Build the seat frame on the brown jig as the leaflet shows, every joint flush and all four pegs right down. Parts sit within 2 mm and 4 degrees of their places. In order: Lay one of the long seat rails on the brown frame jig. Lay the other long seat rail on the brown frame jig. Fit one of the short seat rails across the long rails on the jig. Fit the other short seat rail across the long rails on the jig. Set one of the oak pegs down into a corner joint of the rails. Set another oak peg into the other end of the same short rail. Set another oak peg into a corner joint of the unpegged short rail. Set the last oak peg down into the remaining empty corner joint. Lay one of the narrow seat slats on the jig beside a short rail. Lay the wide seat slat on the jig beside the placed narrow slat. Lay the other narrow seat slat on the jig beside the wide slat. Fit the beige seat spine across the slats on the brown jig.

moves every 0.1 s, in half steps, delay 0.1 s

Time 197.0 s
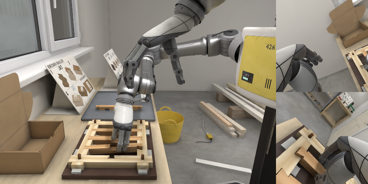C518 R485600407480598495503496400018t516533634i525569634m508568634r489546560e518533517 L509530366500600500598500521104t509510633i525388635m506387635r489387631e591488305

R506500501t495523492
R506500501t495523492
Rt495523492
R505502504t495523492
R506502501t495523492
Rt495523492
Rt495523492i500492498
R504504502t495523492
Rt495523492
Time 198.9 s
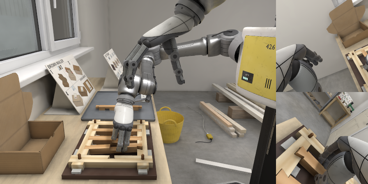C518 R485601407479598495502496400018t516533634i526568634m508568634r489546560e518534517 L509530366500600500598500521104t509510633i525388635m506387635r489387631e591488305

Rt495523492
R506504498t495523492
Rt495523492
Rt495524492
R506504498499502498500t495524492m499489496
Rt495524492
R506506498t495524492
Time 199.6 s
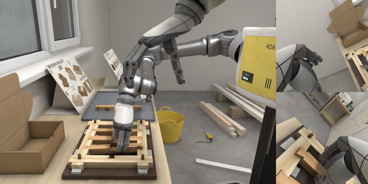C518 R485601407479598495501495400018t516533634i526568634m508567634r489546560e518535517 L509530366500600500598500521104t509510633i525388635m506387635r489387631e591488305

R504506499500498500500t495524492
R506506501t495524492
R504506502500498500500t495524492
Rt496524492
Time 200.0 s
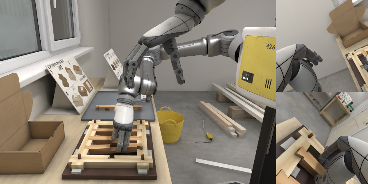C518 R485601407479598495502496400018t516533634i526568634m507567634r489546560e518535517 L509530366500600500598500521104t509510633i525388635m506387635r489387631e591488305

Rt496524492
Rt496524492
Rt496524492
R506506501t496524492
R506502501t496524492
R506498501t496524492
R507496500500500500500t496524492
Rt496524491
